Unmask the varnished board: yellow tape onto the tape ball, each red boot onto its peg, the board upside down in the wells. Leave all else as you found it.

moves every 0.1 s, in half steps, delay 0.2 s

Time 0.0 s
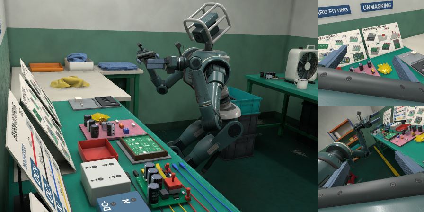C516 R492566731525507403406528478110e517624802 L491552604400507494497533594110e571619603

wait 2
B500502500
B500504501
B500506501
B501508502
B501509502
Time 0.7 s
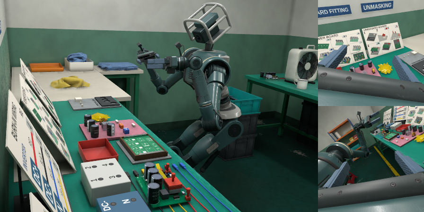C516 R492566730525507403407528478110e517624802 L491552603400507494497533594110e571619602

B501511502
B500513502
B500515503
B501517503
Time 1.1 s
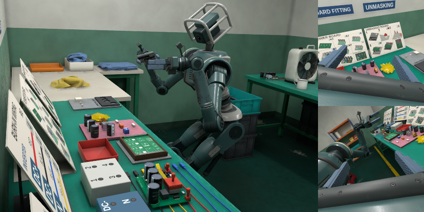C516 R493566725525507404407528477110e516624797 L492552598400507494496533594110e572619598

B501518504
B501520504
B501522504
B501523504
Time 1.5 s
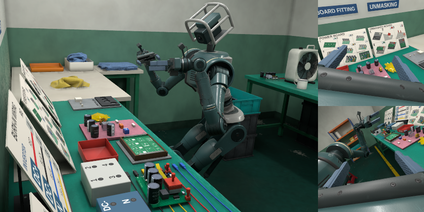C516 R493566716526507404407528476110e517624790 L494552590401507492495533594110e574619591

B501525505
B501526505
B501528505
B502529506
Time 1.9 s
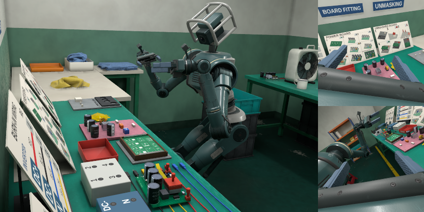C516 R495566705528507404407528475110e517624779 L497552578401507491494533594110e577619581

B502530506
B501531506
B501533506
B502534507
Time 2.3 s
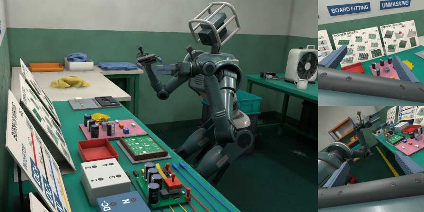C516 R496566691529507405408528474110e517624765 L501552564401507489492533594110e580619568

B502535507
B502536507
B501537507
B501538507
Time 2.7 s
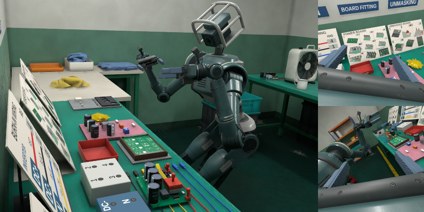C516 R498566674531507405408528472110e517624749 L505552548401507487490533594110e585619554

B502538507
B502539508
B502539508
B502540508
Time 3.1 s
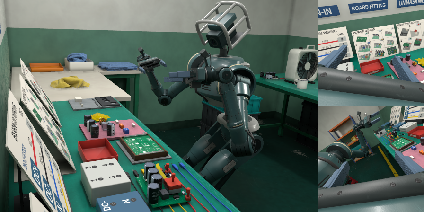C516 R501565656533507406409528470110e519624731 L511552529401507485488533594110e590619537

B502540507
B502541508
B501541508
B501541508
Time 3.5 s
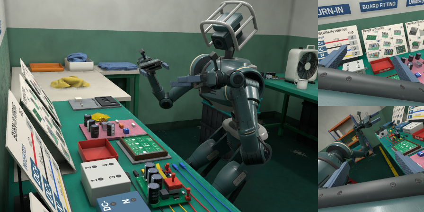C516 R504566636536507407410528468110e520624712 L517552510402507483486533593110e596619520

B502541508
B502541508
B502541508
B502540508
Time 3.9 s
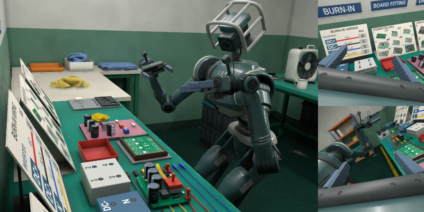C516 R508566616538507408410528465110e522624693 L524552491402507481484533593110e603619503

B502540507
B502540507
B502540508
B501539508
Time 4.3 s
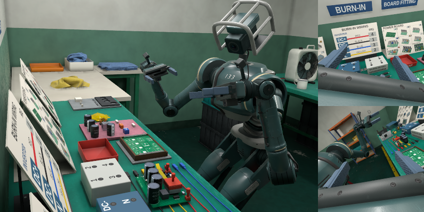C516 R513566597540507409411528463110e525624674 L531552472403507478482533593110e610619486

B501538507
B502537507
B502536507
B502536507
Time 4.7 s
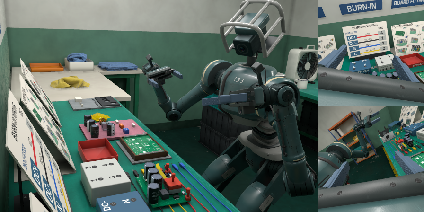C516 R517565579542507410412528461110e528624656 L539552454403507476480533592110e618619469

B501535507
B501534507
B502532506
B502531506
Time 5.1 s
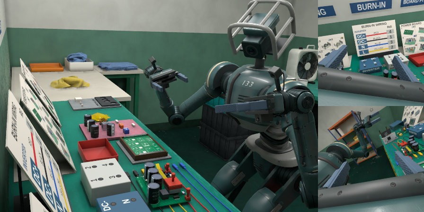C516 R522566562544507411413528459110e531624639 L546552438404507474478533592110e624619455

B501530506
B501529506
B501528505
B502526505
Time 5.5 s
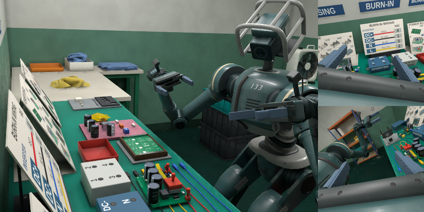C516 R526566547546507411414528458110e534624624 L553552424404507472476533591110e631619442

B501524504
B501523504
B501521504
B501519504
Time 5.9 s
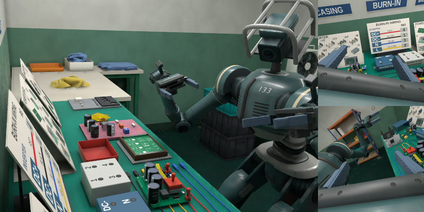C516 R530566536547507412414528457110e536624612 L558552412405507471475533591110e636619431

B501518504
B501517503
B501515503
B500512502
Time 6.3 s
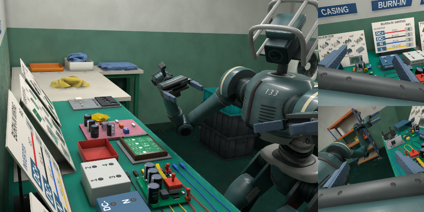C516 R533565527548507413415528456110e538624603 L563552404405507470474533591110e640619423

B500510502
B501509502
B501508502
B500506501
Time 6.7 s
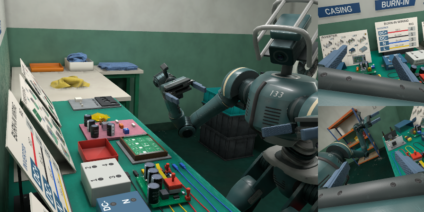C516 R535565521549507413415528455110e540624597 L565552398405507469473533590110e643619418

hold
B500501500
hold
hold
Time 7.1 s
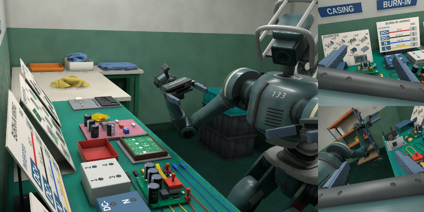C516 R535565519549507413415528455110e541624594 L567552396405507469473533590110e644619416

hold
L482512518499508494460
L464526537498518486460
L452536550498524482460
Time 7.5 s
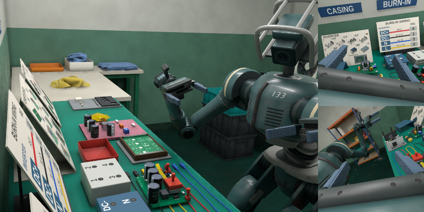C516 R535566519549507413415528455110e541624594 L566553397405507469473533590109e644619415

L446542557498528480460
L443544561497530478460
L443542561499530478467
L445542561499530478500
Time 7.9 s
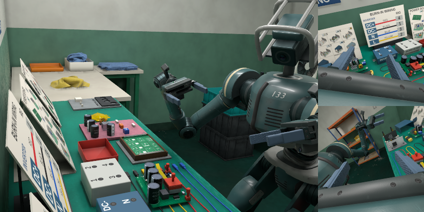C516 R535566519549507413415528455110e541624594 L555561408403520487496537593073e644616413

L445544561497532478500e468476484
L445544561497532478500e456480487
L447542561497530478500e448482490
L447542561497530478500e441484495
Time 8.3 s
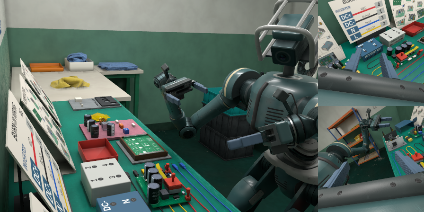C516 R535566519549507413415528455110e541624594 L543570421407536509523537590045e640611409

L447542561497530478500e434488502
L449542561497530478500e429490509
L449540559499530478500e427490513
L449540559499530478500e426492519
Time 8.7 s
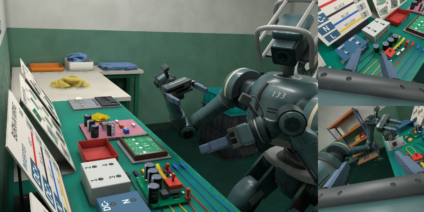C516 R535565519549507413415528455110e540624594 L531580434419551528548532582045e627607408

L451540558498528480500e424492525
L451540558498528480500
L450540556497530478500
L450540556497530478500
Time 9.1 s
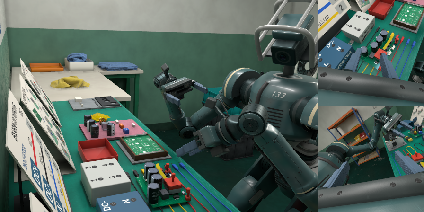C516 R535566519549507413415528455110e541624594 L520588447436563543569524568045e611605412

L450540556497528478500
L452540554497528478500
L452538552498528480500
L457534547498526482500
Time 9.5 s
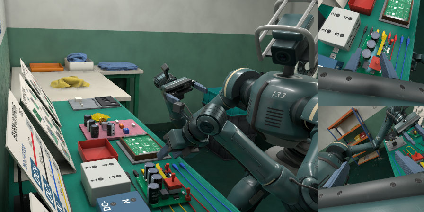C516 R535566519549507413415528455110e541624594 L509597459459573554586511550045e594601420

L466528538498520484500
L480516521499510492500
hold
L500500500500500500500
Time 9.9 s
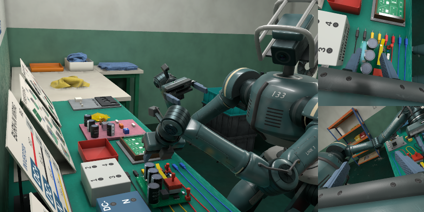C516 R535566519549507413415528455110e541624594 L501604469479578559594500534045e581594430

L500500500
hold
R498500500500500502460 L500504500
R492502503497496510460 L502522502
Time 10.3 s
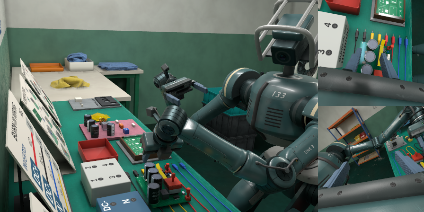C516 R535566519549507413415528455110e541624594 L500604469479578559594500534045e579593431

R482504504492492519460 L505540505500498502500
R474506505489488526460 L503550508
R471508508488486532460 L501550508e511532507
R469508508488486534460 L499542506e505526509
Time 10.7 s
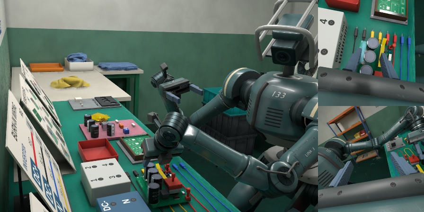C516 R533566519551509415415518451087e539623593 L501610470478578559594500534045e581596431

R469508508488488534460 L497532506
R469508508488488534460 L498522504
R469508508486486534463e479470511 L500514502500500500460
R469508508488486534500e476460531 L500506500500500500460
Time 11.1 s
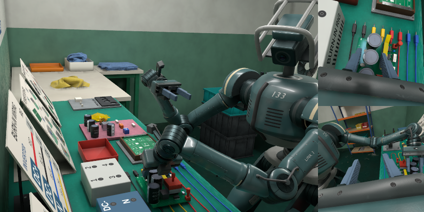C516 R526568521557515419419492442051e535620590 L501619471478578559594501535045e583602432

R469508510488488534500e476458535 L500500500500500500460
R469508508486488534500e478458531 L500492500
R467508508486486534500e479456527 L500482500
R467508508488486534500e481456523 L500462502
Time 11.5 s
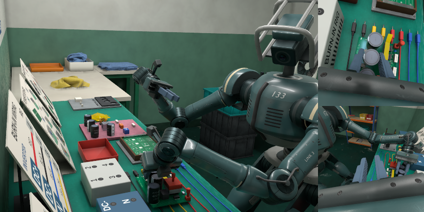C516 R519570523560522424431467436018e530612594 L501620471478578559594500535034e583603433

R469508508488488534500e483462512 L500448502
R469508508488488534500e485464510 L500434500
R467508508488486534500e485460512 L500430502500498498500
R467508508486486534500e486456514 L497432512500496498500
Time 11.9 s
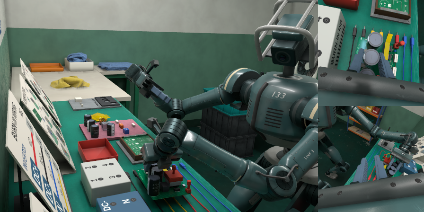C516 R512571524562531427449445434018e526603598 L501612472478578559594501535034e582600432

R467508508486488534500e489462511 L493438527500494500500
R467508508488488534500e489464505 L489454546500490500500
R466508506488488534500e491464505 L487474560500486500500
R466508506486486536500e491462507 L486486566500484500500
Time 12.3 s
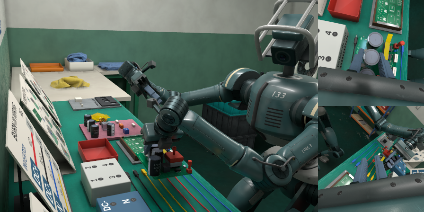C516 R504573526560539430472429436018e523595601 L499598476476578558593500538034e578593433

R467508508488486536500e492466503 L486488566498484500500
R465508508488488534500 L486490566498484500500
R465508506488488534500 L486488566500486500500
R466510506488486534500 L489492556500488500500
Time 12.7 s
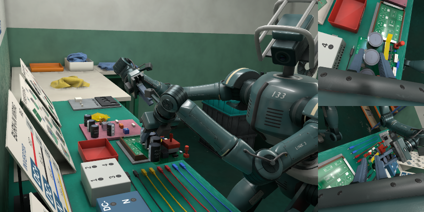C516 R497575528556548432498419441018e521587601 L496595490469578555587500549034e574592439

R466508506488486534500 L491492543500490500500
R470508506489488529500 L495494529500492500500
R476506505491490523500 L496494519
R486502502494496515500 L499496508500498500500
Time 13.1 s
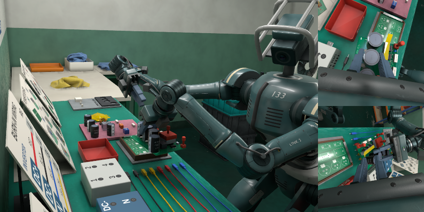C516 R489577529550555433524417450018e520584598 L494594501465578552583500556034e571591445

hold
hold
hold
L500498500
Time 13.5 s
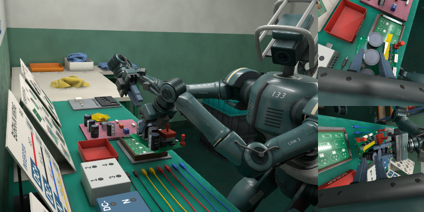C516 R487577530547557432533418454018e519583598 L493594503464578551582500558034e570590446

B500499500
B500497500
B500494499
B500492499
B500489499
B500487498
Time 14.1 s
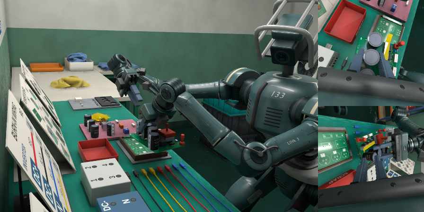C516 R486577531547557432532418454018e519583599 L493594504464578551582500557034e569590447

B500485498
B500483498
B500481498
B500479497
